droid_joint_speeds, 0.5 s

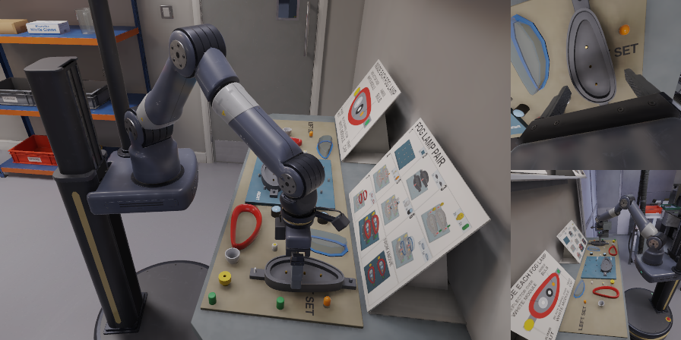R joints 49 52 65 1 63 -42, 427 -420 60, 1 0 -100, -13 -99 -1, 104. Torso joints 542. Base. Camera 307 -953 625, 6 85 -52, 100 -7 -1

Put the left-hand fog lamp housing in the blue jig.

[0.00, 0.00, 0.01, 0.00, 0.00, 0.00, 0.06, 0.000, 0.000, 0.000, 0.000]
